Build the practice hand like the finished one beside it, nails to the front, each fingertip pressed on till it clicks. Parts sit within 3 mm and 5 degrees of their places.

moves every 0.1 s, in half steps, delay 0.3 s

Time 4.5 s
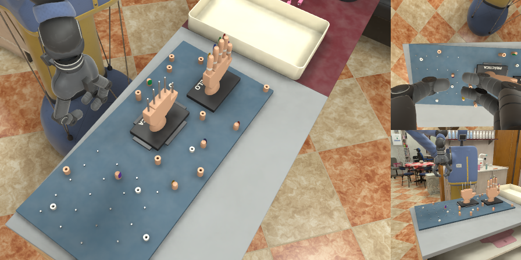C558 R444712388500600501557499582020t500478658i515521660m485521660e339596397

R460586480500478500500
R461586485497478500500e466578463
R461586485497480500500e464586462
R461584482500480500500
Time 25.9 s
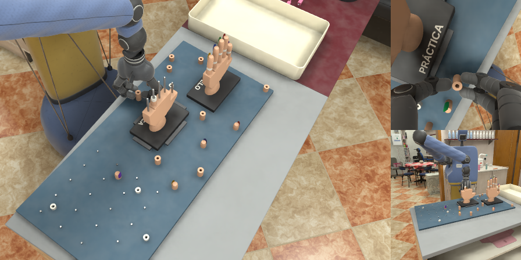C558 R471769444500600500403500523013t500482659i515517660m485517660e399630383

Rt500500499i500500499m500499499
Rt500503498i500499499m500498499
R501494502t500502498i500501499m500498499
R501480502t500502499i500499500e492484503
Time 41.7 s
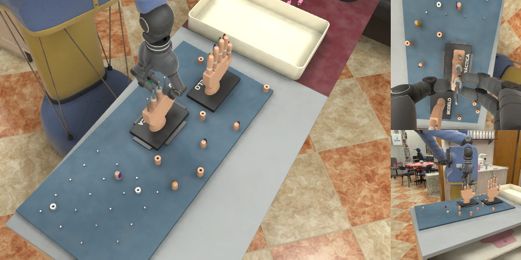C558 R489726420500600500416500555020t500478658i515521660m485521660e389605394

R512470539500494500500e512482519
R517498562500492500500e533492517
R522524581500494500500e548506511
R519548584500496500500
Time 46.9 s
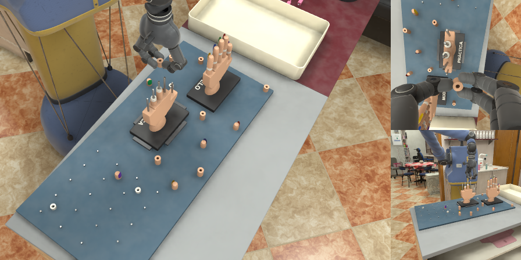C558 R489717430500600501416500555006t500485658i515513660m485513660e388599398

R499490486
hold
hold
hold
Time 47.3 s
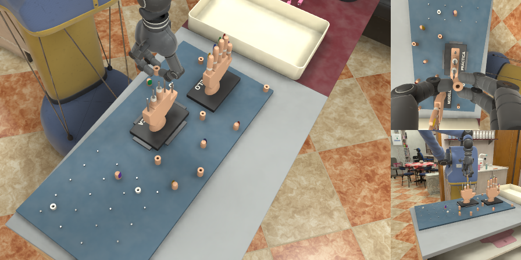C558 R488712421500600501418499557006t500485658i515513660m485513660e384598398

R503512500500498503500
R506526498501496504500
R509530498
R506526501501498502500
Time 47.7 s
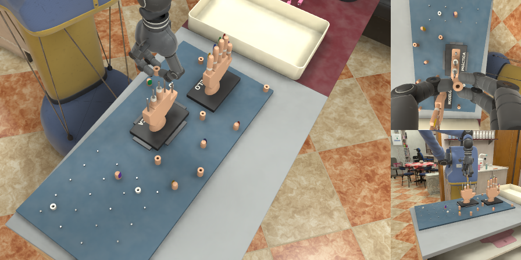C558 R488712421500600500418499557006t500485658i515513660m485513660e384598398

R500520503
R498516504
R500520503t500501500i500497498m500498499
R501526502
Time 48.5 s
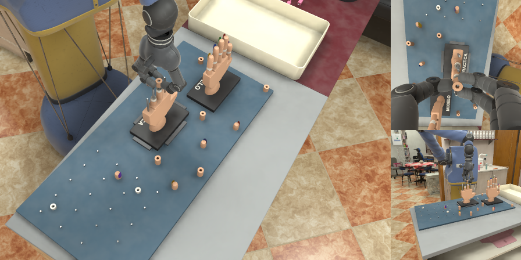C558 R489724420497600502417497555006t500484658i515513660m485513660e390604395

R500500503t500498500i500502500m500503500
Rt500496500i500504500m500504500
Rt500495500i500505500m500505500
Ri500506500m500506500
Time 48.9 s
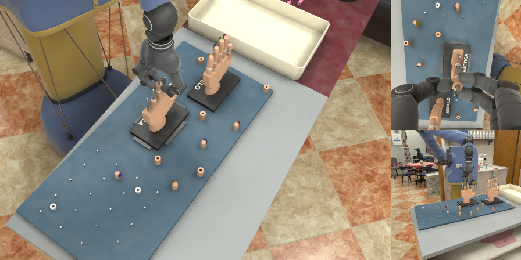C558 R489727420497600501416497555008t500483659i515514660m485513660e391605395

Ri500504500
Rt500499500
R500488503
R500470503
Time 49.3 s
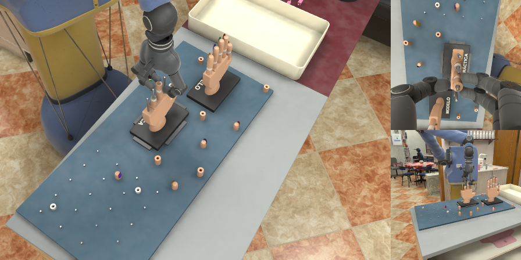C558 R489727420497600501416497555018t500478659i515520660m485519660e391605395

R503454500
R508446497500504500500
R522456483500512500500
R544476462500522500500e530500507
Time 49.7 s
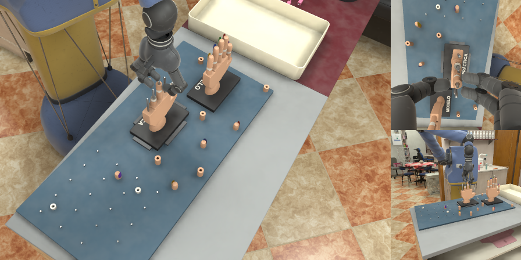C558 R489722420498600501417497555020t500478659i515521660m485521660e389603396

R556506442498526501500e546516500
R559536435497526500500e550536490
R551560436499522498500e545550480
R543570437498518497500
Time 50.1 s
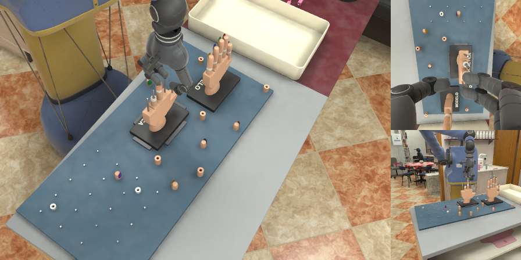C558 R496716413498600502424497564020t500478659i515521660m485521660e391601398

R538578438496514498500
R536580442496512498500
R535582443498512497500
R533584445498510497500
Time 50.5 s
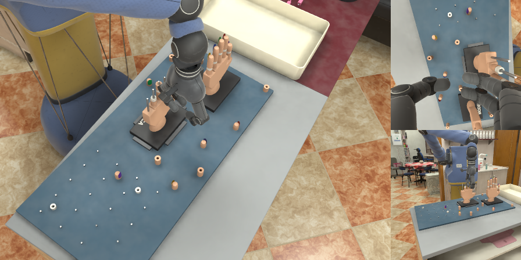C558 R508732397498600502435497576020t500478659i515521660m485521660e404613394

R532582446496510498500e540560487
R531578449496510498500e541558491
R526564458498508497500e536554491
R518546471499506498500
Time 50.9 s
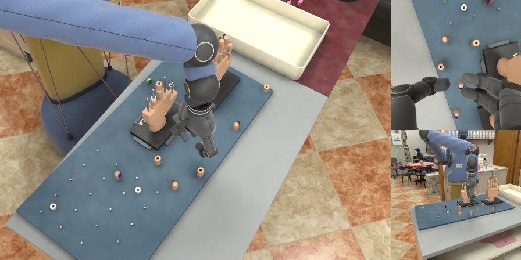C558 R516750384499600501442498581020t500478659i515521660m485521660e413626390

R509526483
hold
hold
hold
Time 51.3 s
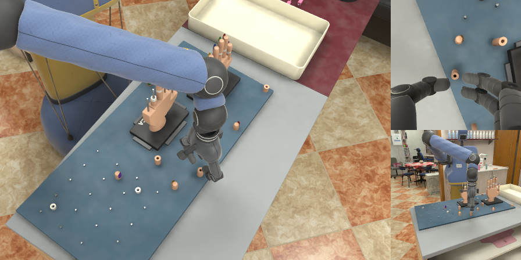C558 R520761377499600501446499584020t500478659i515521660m485521660e418633390

hold
R500512503499500498500
R500524503
R500534503
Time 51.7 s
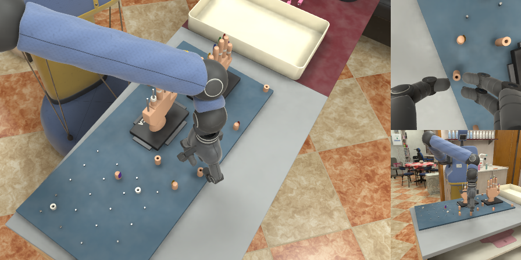C558 R520761376500600500446499584020t500478659i515521660m485521660e418634389

R500536503
R500530503
R500520503t500505500i500496500m500496500
R500508503t500506500i500495500m500495500
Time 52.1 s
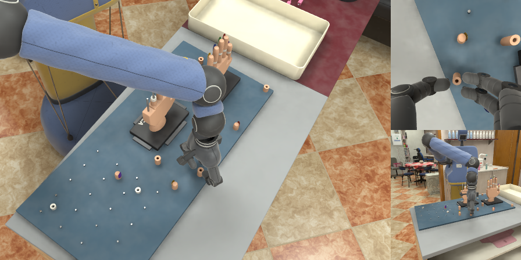C558 R520767377500600500446500584020t500478659i515521660m485521660e419637388

R500502503i500495500m500495500
Rt500504500i500495500m500495500
Ri500495500m500495500
Rt500498500i500499500m500495500
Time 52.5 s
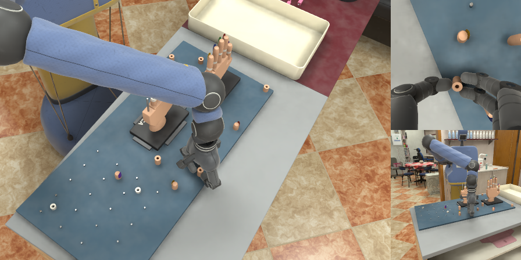C558 R520772376500600500446500584012t500483659i515517660m485517660e419641387

Ri500501500m500495500
Rm500495500
Rt500501500i500499500m500500499
Rt500503499i500497499m500500499
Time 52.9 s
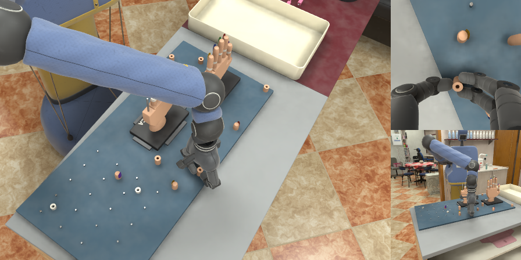C558 R520772377500600500446500584008t500483659i515514660m485512660e419641387

hold
R500494503m500499500
R501480504
R499460508t500502499
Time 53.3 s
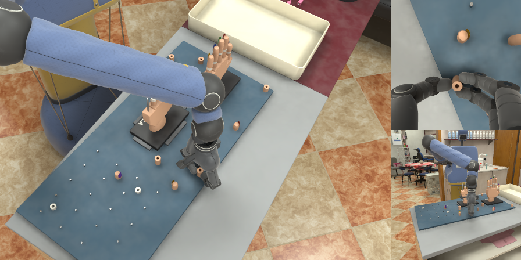C558 R520772376500600500446500584007t500483659i515514660m485511660e419641387

R493436523497504500500i500497499m500499499
R486422538e480454510
R480414550500506500500e477448513
R478416560501508502500t500503499m500499500e476452511
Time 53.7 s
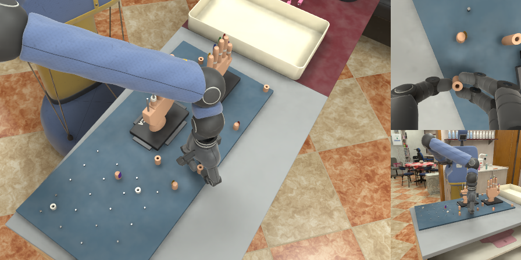C558 R520766377500600500446500584006t500483658i515514660m485510660e418639388

R477416563501508502500e476454511
R476420564501506502500m500498500e474456512
R475420567501506502500i500496498m500498499e474458512
R474420568501508502500e475458514
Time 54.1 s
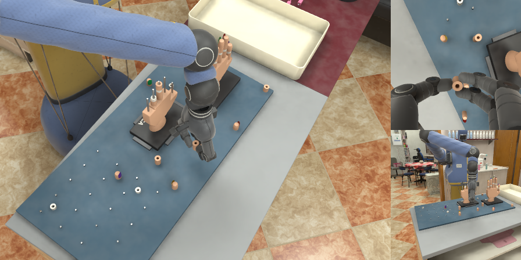C558 R515748389501600499451502587006t500484658i515514660m485510660e412627390

R472422569501508502500e474458515
R471424570e474460515
R463428571e470462513
R456436571501498502500e466466511
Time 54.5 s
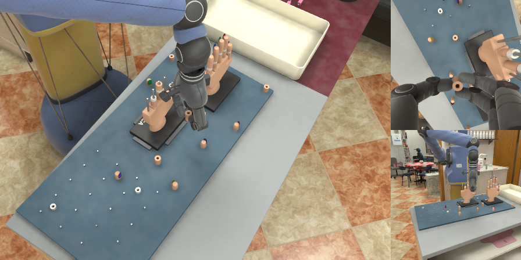C558 R508729404501600498456502590005t500484658i515514660m485509659e403613393

R452448572501494502500e461452522
R450462566502490503500e462444529
R458476554502490503500e470462520
R471490535501494502500e480488503
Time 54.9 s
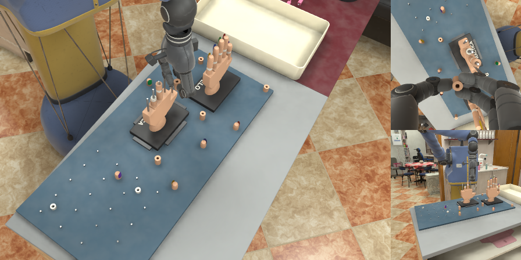C558 R499716419501600498455502589005t500484658i515514660m485509659e394603397

R486498518503496500500e489502496
hold
R500498503501500502500
hold
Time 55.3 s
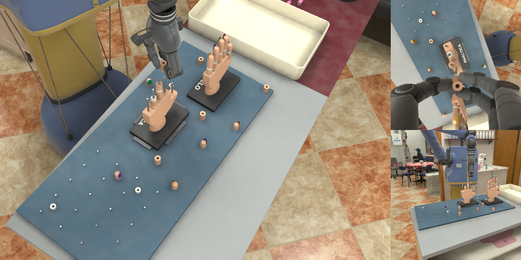C558 R492712426501600499450502587005t500484658i515514660m485509659e390597400

hold
hold
R504512499501500504500
R508526497503500508500
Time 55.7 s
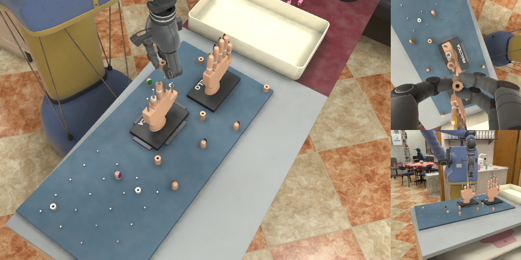C558 R492713427500600500450500587005t500484658i515514660m485509659e389597400

R507530500503500508500
R503526500501500504500
R501518502
R500516503
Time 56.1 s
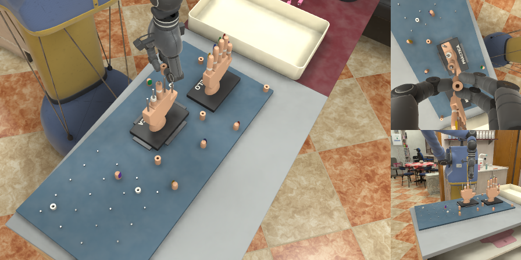C558 R493716426497600501450497586005t500484658i515514660m485509659e392599400

R500522503
R501528504
R501534504
R500538503e513520490
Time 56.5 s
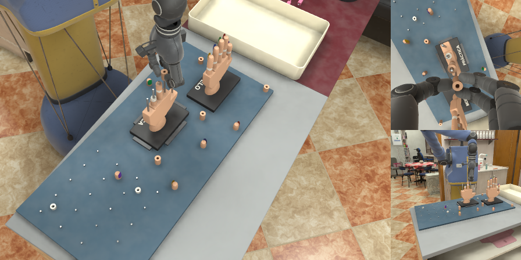C558 R493721425495600501450497586005t500484658i515514660m485509659e395602399

R500538503
R501536504
R501532504
R500524503t500502499
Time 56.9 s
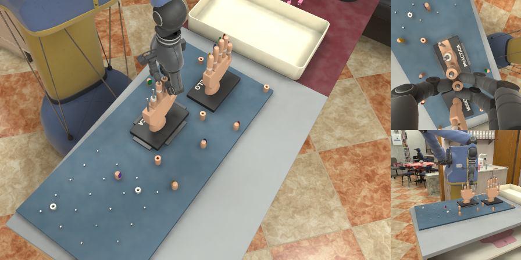C558 R493730425495600501450496586005t500484658i515514660m485509659e397606396

R500514503t500501500i500499500m500499500
R501504504t500499500i500501500m500501500
Rt500498500i500502500m500502500
R500498503t500496500i500504500m500504500
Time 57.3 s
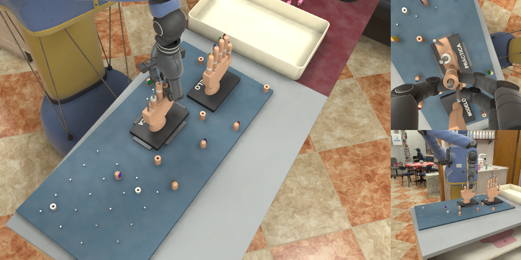C558 R493736425495600501450496586005t500484658i515514660m485509659e400610394

Rt500496500i500505500m500505500
Rt500495500i500505500m500509501
Rt500497500
Rm500506500
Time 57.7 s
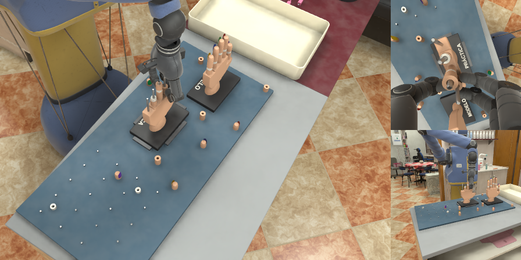C558 R493737426495600501450497586011t500481659i515517661m485512660e400610394

Rt500502500i500499500m500501500
R501486504t500501500i500499500m500501500
R501468504501500502500t500501500
R501452502e494476515
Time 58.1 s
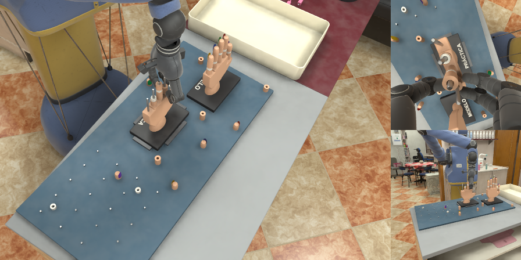C558 R493737426495600501450497586021t500477659i515521661m485520660e400610394

R501444502
R501442504
R503442508498498501500
R512460519498494501500
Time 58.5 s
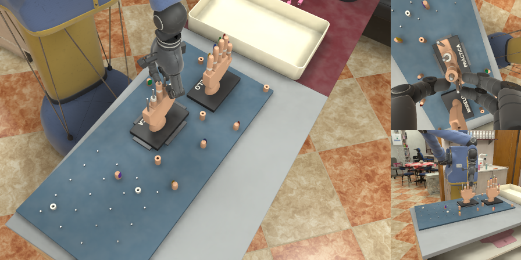C558 R493730425495600502450496586019t500478659i515520661m485520660e398607396

R524486537499488498500
R527524555499484498500e537508509
R525556566500486497500e550524502
R517576568500490497500e552538493
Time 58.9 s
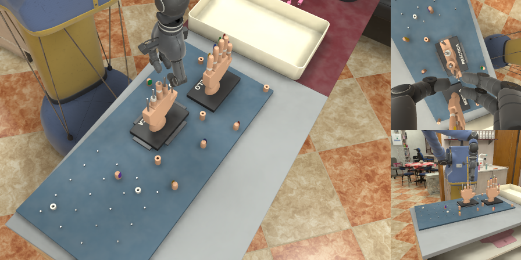C558 R495720428495600501447496585019t500478659i515520661m485520660e397601400

R509586564500494497500e550548487
R502592559499498496500e548556484
R496592554499502496500e544560482
R492590549500506497500e541560481
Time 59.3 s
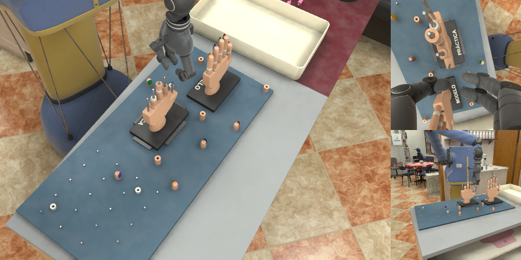C558 R499733441496600500439498579019t500478659i515520661m485520660e407605401

R493588543500510497500e539560482
R492574536500510497500e532554486
R494550525500508497500e519540488
R494526515e508524491
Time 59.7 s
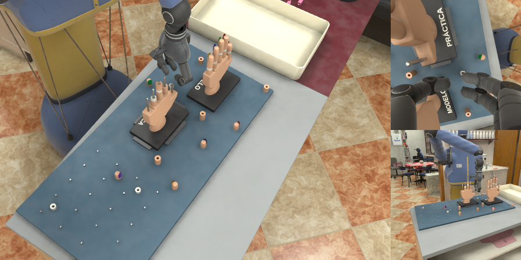C558 R498756453498600500442499582019t500478659i515520661m485520660e421620398

R498508507500502500500e502512493
Re499506496
hold
hold
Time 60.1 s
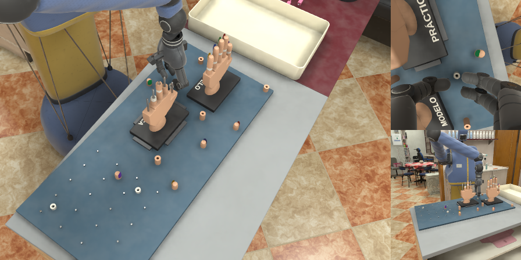C558 R497764457499600500446500584019t500478659i515520661m485520660e424625397

R500506500
R502518499500500497500
R502528499
R502534499
R501532502
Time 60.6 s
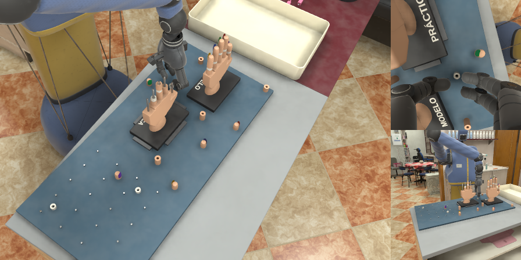C558 R497765456499600500446500584019t500478659i515520661m485520660e424627396

R501524502t500501500i500498500m500499500
R500512503t500505500i500494500m500495500
R500506503e503502500
Rt500504500i500494500m500495500
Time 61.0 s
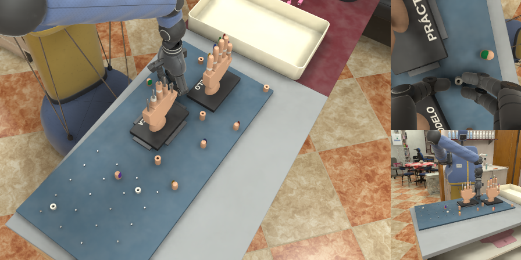C558 R497772456500600500446500584019t500478659i515520661m485520660e426632395

Rt500503500i500494500m500495500
Rt500503500i500494500m500495500
Rt500504500i500494500m500495500
Rt500499500i500495500m500499500
